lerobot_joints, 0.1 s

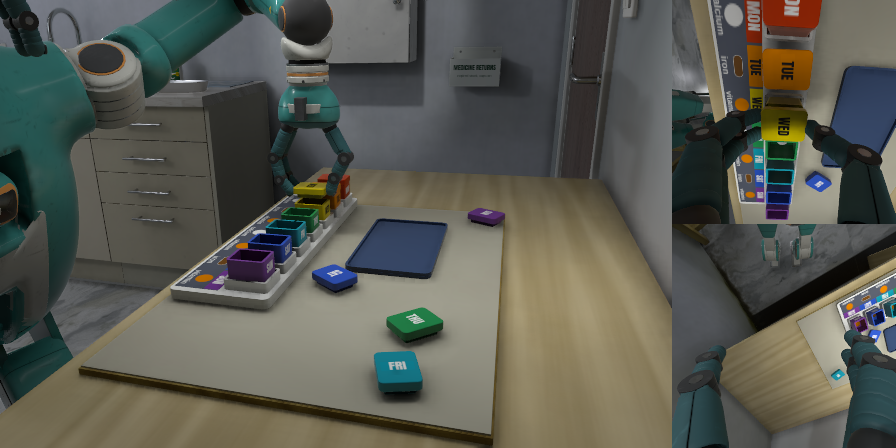R joints 153 54 -77 99 131 -101 -6, 370 -36 307, 0 0 -100, 0 100 0, 126, tips 0 -75 146, 12 74 147, -12 74 147. L joints 80 127 -56 130 -67 76 54, 335 411 87, 0 -1 -100, 90 45 0, 43, tips 0 30 145, 12 -30 146, -12 -30 147. Torso joints 385. Base. Camera 923 -162 310, -65 69 -33, 73 68 -3
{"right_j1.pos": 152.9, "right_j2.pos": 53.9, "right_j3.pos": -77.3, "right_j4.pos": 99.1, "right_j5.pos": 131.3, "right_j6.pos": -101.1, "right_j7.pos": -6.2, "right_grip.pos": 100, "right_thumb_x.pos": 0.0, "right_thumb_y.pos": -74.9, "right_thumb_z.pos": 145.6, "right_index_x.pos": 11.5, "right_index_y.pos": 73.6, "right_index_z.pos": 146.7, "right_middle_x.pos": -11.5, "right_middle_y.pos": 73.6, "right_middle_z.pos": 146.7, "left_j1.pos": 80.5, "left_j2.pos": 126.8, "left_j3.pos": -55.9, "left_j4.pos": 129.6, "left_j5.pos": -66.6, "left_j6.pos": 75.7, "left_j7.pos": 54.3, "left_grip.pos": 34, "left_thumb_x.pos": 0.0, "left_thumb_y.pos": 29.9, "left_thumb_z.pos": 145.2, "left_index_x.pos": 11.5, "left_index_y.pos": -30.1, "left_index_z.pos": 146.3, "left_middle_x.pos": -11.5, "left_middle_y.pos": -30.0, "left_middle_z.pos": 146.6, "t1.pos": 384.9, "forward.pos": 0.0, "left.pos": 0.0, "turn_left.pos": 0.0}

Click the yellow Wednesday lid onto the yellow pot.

{"right_j1.pos": 153.0, "right_j2.pos": 53.9, "right_j3.pos": -77.3, "right_j4.pos": 99.1, "right_j5.pos": 131.3, "right_j6.pos": -101.1, "right_j7.pos": -6.2, "right_grip.pos": 100, "right_thumb_x.pos": 0.0, "right_thumb_y.pos": -74.9, "right_thumb_z.pos": 145.6, "right_index_x.pos": 11.5, "right_index_y.pos": 73.6, "right_index_z.pos": 146.8, "right_middle_x.pos": -11.5, "right_middle_y.pos": 73.6, "right_middle_z.pos": 146.8, "left_j1.pos": 79.7, "left_j2.pos": 126.4, "left_j3.pos": -56.6, "left_j4.pos": 130.0, "left_j5.pos": -67.6, "left_j6.pos": 74.4, "left_j7.pos": 54.6, "left_grip.pos": 22, "left_thumb_x.pos": 0.0, "left_thumb_y.pos": 6.4, "left_thumb_z.pos": 137.6, "left_index_x.pos": 11.5, "left_index_y.pos": -11.4, "left_index_z.pos": 141.5, "left_middle_x.pos": -11.5, "left_middle_y.pos": -10.3, "left_middle_z.pos": 141.6, "t1.pos": 384.9, "forward.pos": 0.1, "left.pos": 0.0, "turn_left.pos": 0.0}
